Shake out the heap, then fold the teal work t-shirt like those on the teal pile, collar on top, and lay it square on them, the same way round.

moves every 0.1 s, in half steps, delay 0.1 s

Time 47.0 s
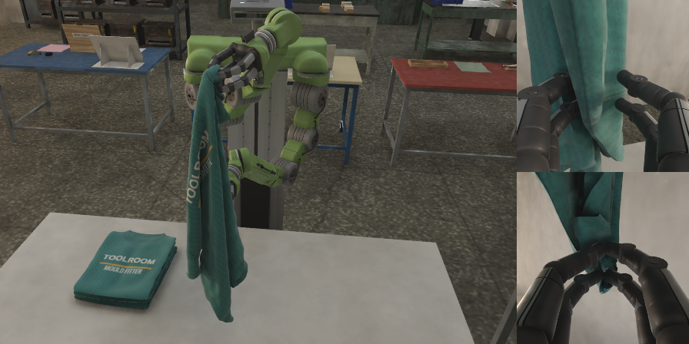C530 R480575481441531425579500438000t518499647i518507648m482507647r482492647e490613572 L470666487469504405405500531028t518521647i518478647m482478647r482522647e526704600

Lt500495500i500506500m500505500r500495500
Lt500495500i500506500m500506500r500494500
Lt500495500i500506500m500506500r500494500
Lt500495500i500506500m500506500r500494500
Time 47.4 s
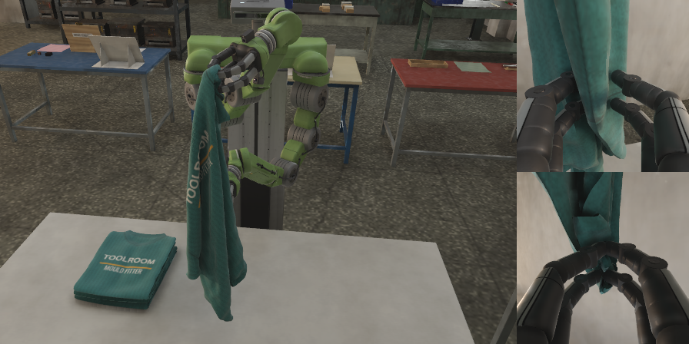C530 R480575481441531425579500438000t518499646i518507648m482507647r482492647e490613572 L470666487469504405405500531014t518515647i518485647m482484647r482516647e526704600

Lt500495500i500506500m500506500r500494500
Lt500495500i500506500m500506500r500494500
Lt500495500i500506500m500506500r500494500
Lt500495500i500506500m500506500r500494500
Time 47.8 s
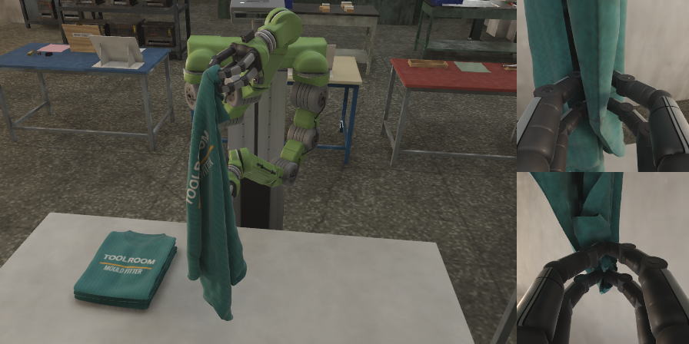C530 R480575481441531425579500438000t518499647i518507648m482507647r482492647e490613572 L470666487469504405405500531002t518509647i518491647m482491647r482509647e526704600

Lt500494499i500507499m500506499r500494499
Lt500493499i500508499m500508499r500492499
Lt500489495i500515493m500515493r500485493
Lt500475486i500534478m500534479r500466479
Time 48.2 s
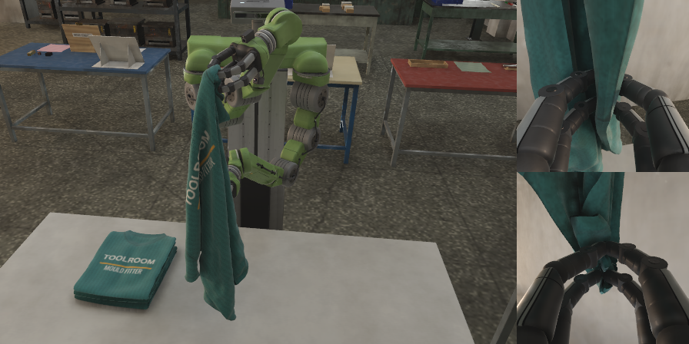C530 R480575481441531425579500438000t518499647i518507648m482507647r482492647e490613572 L470666487469504405405500531000t518508649i518492649m482492649r482508649e526704600

Lt500464475i500548460m500548461r500452461
Lt500461472i500551456m500550456r500450456
Lr500451457
Lt500462472
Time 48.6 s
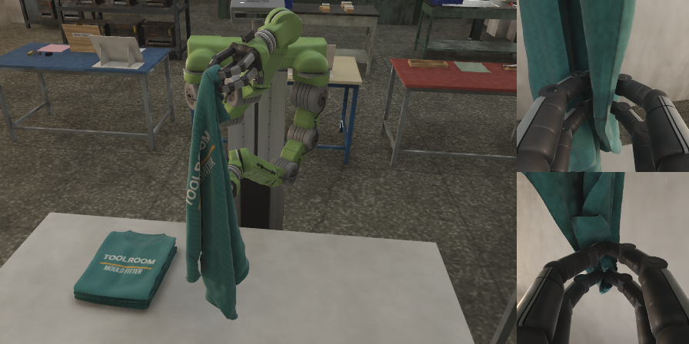C530 R480575481441531425579500438000t518499647i518507648m482507647r482492647e490613572 L470666487469503405405500531000t518508648i518493648m482493648r482506647e526704600

hold
Lr500452458
hold
Lm500549457
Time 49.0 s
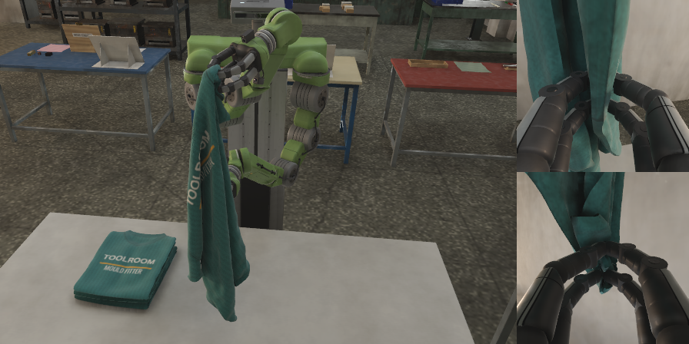C530 R480575481441531425579500438000t518499647i518507648m482507647r482492647e490613572 L469666487469504405405500531000t518507648i518493648m482494648r482505647e526704600

hold
hold
Lr500453459
hold
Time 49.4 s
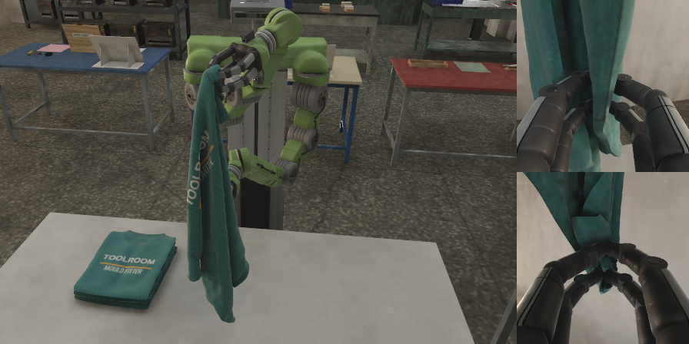C530 R480575481441531425579500438000t518499647i518507648m482507647r482492647e490613572 L470666487469504405405500531000t518507648i518493648m482494648r482505647e526704600

hold
hold
hold
hold
hold
hold
hold
hold
hold
hold
hold
hold
L500498504
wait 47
R498506496500488498500 L516494522
R498512488502478498500 L532490540502498500500
R498516486502474500500 L540488548504496498500
R496516486502472500500 L542484546
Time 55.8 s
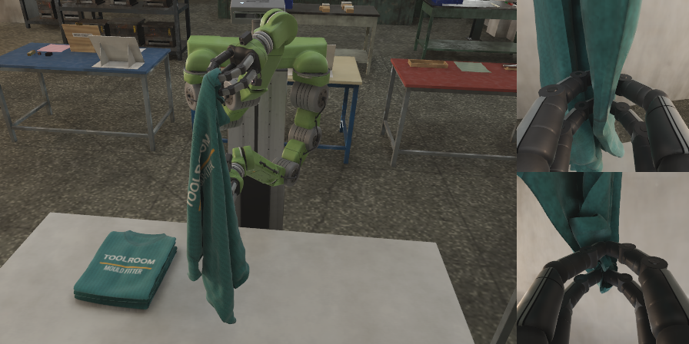C530 R480576479448532421583500445000t518499647i518507648m482507647r482492647e488616571 L473665491470504405405500530000t518507648i518493648m482494648r482505647e529705603

R498518484502472500500 L544482544502496498500
R496516482502472498500 L544482540502496500500
R498516482502472498500 L546482536504496500500
R498516484500472498500e468522492 L548480534504496498500
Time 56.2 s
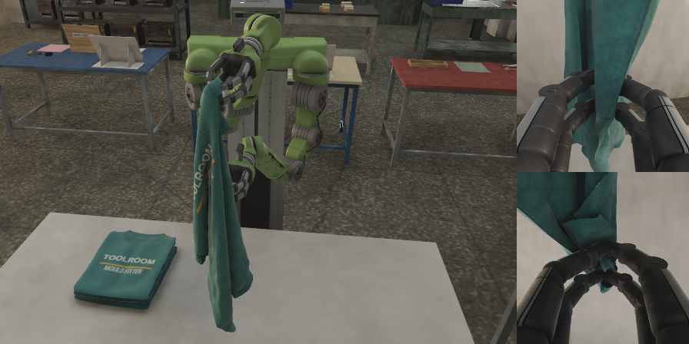C530 R481580474465533413593500463000t518499646i518507648m482507647r482493647e483623569 L482662500472506404404500528000t518507648i518493648m482494648r482505647e533707609

R498518486500476500500 L548478530504496498500
R500516486502478500500 L550478528504494500500
R502514484502482500500 L554474526504492500500
R504516484500484500500 L556474524504492498500
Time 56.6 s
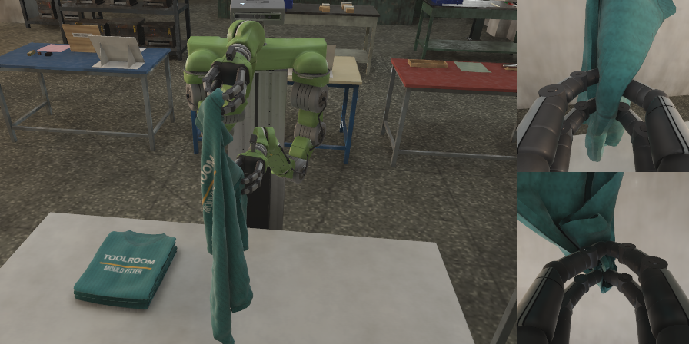C530 R481584470481535408598500480000t518499646i518507648m482507647r482493647e477627567 L493658506475509404403500525000t518507648i518493648m482494648r482505647e537707612

R506518484500486500500 L558470522506492498500
R506520482502486500500 L560468522506492498500
R508516482502486500500 L560466522506490498500
R510516484500486498500 L560466520506490498500
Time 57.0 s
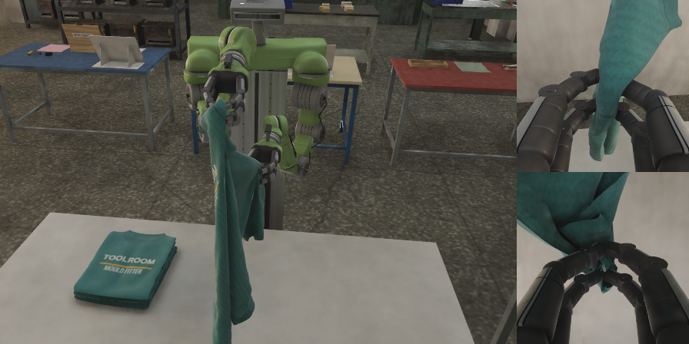C530 R482588466491536407600501491000t518499646i518507648m482507647r482493647e474630565 L505652510480513403402500520000t518507648i518493648m482494648r482505647e539705613

R510516486500486498500 L560464518506492500500
R510518486502486500500 L560462518506492500500
R512518484502486500500 L558460516504490498500
R510518484500488500500 L556460514504490498500
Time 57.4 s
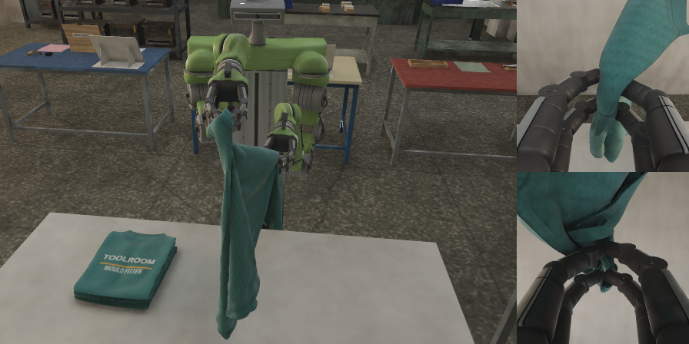C530 R485592462501537407600500501000t518499646i518507648m482508647r482493647e472632563 L518645514486518403401499514000t518507648i518493648m482494648r482505647e541701611

R510518486500488500500 L552460512506492500500
R512518488502490500500 L552458510506492500500
R512518490502492500500 L550456510506492500500
R514520490500494500500 L548452512504494500500
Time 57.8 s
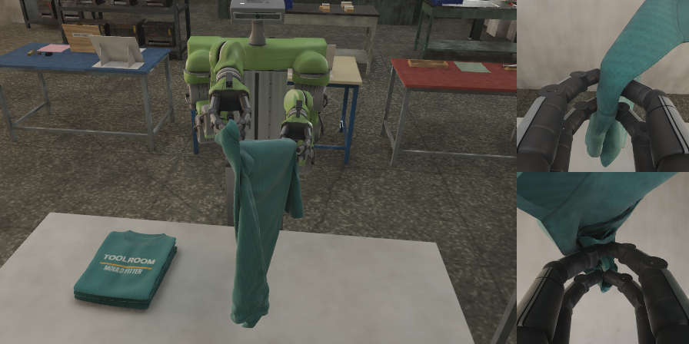C530 R488596458508538408600500509000t518499646i518507648m482508647r482493647e470633562 L530637515492521403400500508000t518507648i518493648m482493648r482505647e543694606

R512522486500494500500 L548450510504494500500
R514520488502494500500 L546448510504494500500e512458456
R514518488502494498500r500546461 L546448508506492500500
R516520488502494498500 L544446506506492498500e516450446
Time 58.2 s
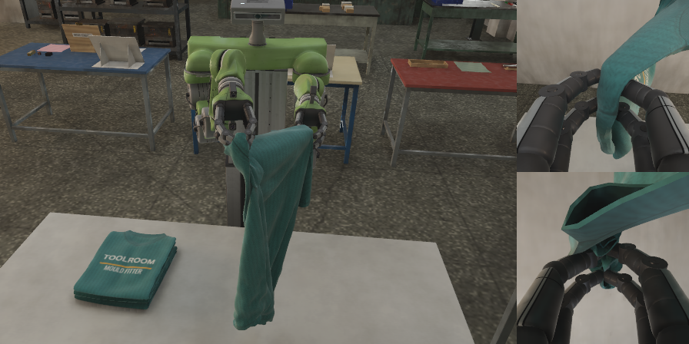C530 R491601455513539409599501514000t518499646i518508648m482506646r482495646e470635561 L540627517496525403400499504000t518507648i518493648m482494648r482505647e546685599

R516520490502494500500 L544444508504494498500e518450440
R516518492 L542442510504494500500
R516520492500494500500 L542438510504492500500
R516518494500494500500 L538442510504494500500e522442462
